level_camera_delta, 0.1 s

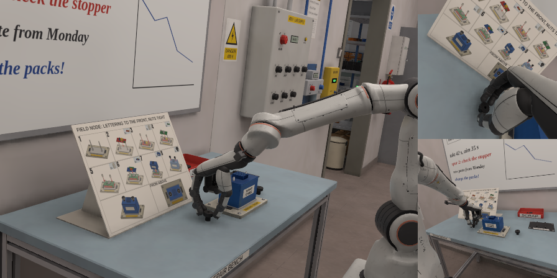R 49 480 1285, 0 100 0, -86 0 51, 28, tips 21 41 176, 33 89 178, 9 92 178, -14 57 94, -31 55 84. Base. Camera 513, 2 21 98, 99 -10 0

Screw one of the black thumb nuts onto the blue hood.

R500500500500500500493t500503500i500494499m500496500r500500500l500500500
